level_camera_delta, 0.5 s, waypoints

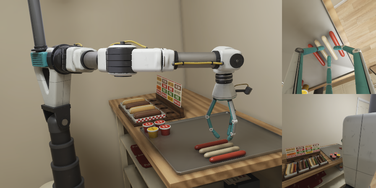R 274 424 1008, -1 100 1, -70 0 -71, 39, tips 0 -26 199, 22 13 199, -22 13 199. Base. Camera 504, -2 23 97, 100 10 0

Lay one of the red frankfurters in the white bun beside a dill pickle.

R519521469499500499500t500501499i500500500m501499500
